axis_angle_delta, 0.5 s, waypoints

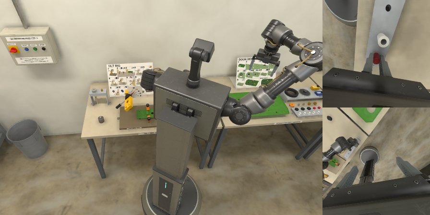R 409 -285 651, 0 0 -100, 0 -100 0, 110. L 470 -38 42, 0 0 -100, 82 57 0, 17. Base. Camera -748 -230 1341, 63 32 -71, 47 -88 3

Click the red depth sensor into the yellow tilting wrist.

right position: 0.0 0.0 0.0
left position: 0.3 2.3 5.2; rotation: 0.62 0.14 0.77 0.6; gripper: 1.0
base: 0.0 0.0 0.0
